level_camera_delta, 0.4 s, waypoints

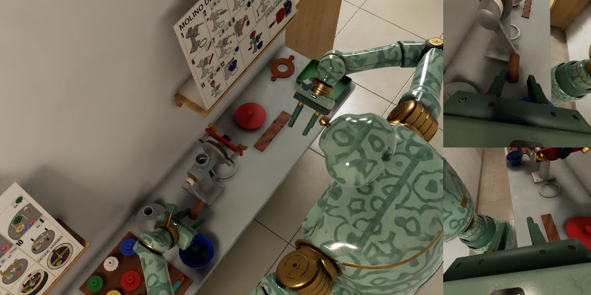R 142 1381 802, -48 62 -62, -79 0 61, 41. L -177 1440 543, 45 65 62, 80 1 -60, 45. Base. Camera 2315, -6 88 47, 100 7 0

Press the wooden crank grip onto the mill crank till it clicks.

R500500500 L478515519497501501499
